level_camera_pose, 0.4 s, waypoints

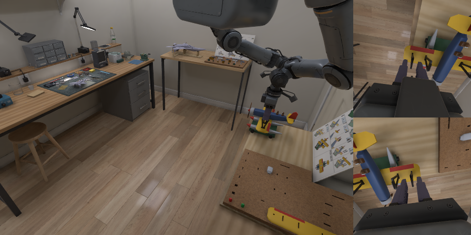R 465 542 850, 0 100 0, -49 0 -87, 26. L 583 542 1060, 0 100 0, -49 0 -87, 26. Base. Camera 1534, 1 55 84, 100 -1 0
R616635463500600500451500413026 L646636515500600500451500413026 B500500500

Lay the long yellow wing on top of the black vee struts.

R620628447500600500451500413026 L646620515
